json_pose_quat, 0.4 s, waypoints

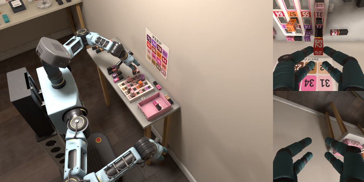R 374 -433 186, 41 22 -88, -48 88 0, 27, tips 19 -22 131, 19 21 131, -19 21 131, -19 -21 131. L 519 156 162, 53 7 -85, -13 99 0, 18, tips 19 17 131, 19 -17 131, -19 -15 131, -19 16 131. Base. Camera 123 -836 1228, 23 58 -78, 91 -42 -4
{"right": {"position": [0.374, -0.433, 0.186], "rotation": [0.234, -0.238, 0.941, 0.060], "gripper": 0.027, "thumb": [0.019, -0.022, 0.131], "index": [0.019, 0.021, 0.131], "middle": [-0.019, 0.021, 0.131], "ring": [-0.019, -0.021, 0.131]}, "left": {"position": [0.519, 0.156, 0.162], "rotation": [0.275, -0.061, 0.959, 0.016], "gripper": 0.018, "thumb": [0.019, 0.017, 0.131], "index": [0.019, -0.017, 0.131], "middle": [-0.019, -0.015, 0.131], "ring": [-0.019, 0.016, 0.131]}, "base": [0.000, 0.000, 0.000]}

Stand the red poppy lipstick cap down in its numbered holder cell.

{"right": {"position": [0.374, -0.432, 0.186]}, "left": {"position": [0.515, 0.157, 0.126], "rotation": [0.275, -0.065, 0.959, 0.018], "gripper": 0.014, "thumb": [0.019, 0.015, 0.130], "index": [0.019, -0.016, 0.131], "middle": [-0.019, -0.016, 0.131]}}
